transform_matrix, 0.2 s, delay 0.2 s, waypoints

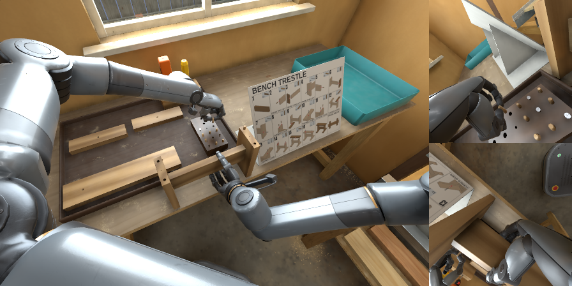R 442 100 945, 74 67 -1, 0 -1 -100, 63, tips 17 5 124, 27 85 125, 6 85 125, -16 85 121. L 648 184 917, 1 0 -100, -67 74 -1, 0, tips 17 -36 107, 25 -54 109, 6 -45 63, -13 -42 56. Base. Camera 120 21 1500, 57 17 -80, 29 -96 0
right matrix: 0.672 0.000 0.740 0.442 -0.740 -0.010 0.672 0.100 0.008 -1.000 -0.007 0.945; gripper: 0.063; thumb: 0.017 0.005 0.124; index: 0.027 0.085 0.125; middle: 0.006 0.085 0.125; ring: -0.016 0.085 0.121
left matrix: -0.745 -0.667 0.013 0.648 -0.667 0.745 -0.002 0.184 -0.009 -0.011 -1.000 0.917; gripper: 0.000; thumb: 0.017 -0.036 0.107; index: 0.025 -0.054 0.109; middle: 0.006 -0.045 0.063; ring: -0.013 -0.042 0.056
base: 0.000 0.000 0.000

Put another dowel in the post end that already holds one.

right matrix: 0.670 -0.008 0.742 0.441 -0.742 -0.011 0.670 0.098 0.003 -1.000 -0.013 0.939; gripper: 0.048; thumb: 0.022 0.056 0.110; index: 0.028 0.061 0.122; middle: 0.004 0.071 0.122; ring: -0.020 0.079 0.121
left matrix: -0.743 -0.670 0.015 0.623 -0.670 0.743 0.000 0.170 -0.011 -0.010 -1.000 0.971; gripper: 0.001; thumb: 0.019 -0.042 0.105; index: 0.025 -0.048 0.106
base: 0.000 0.000 -0.001
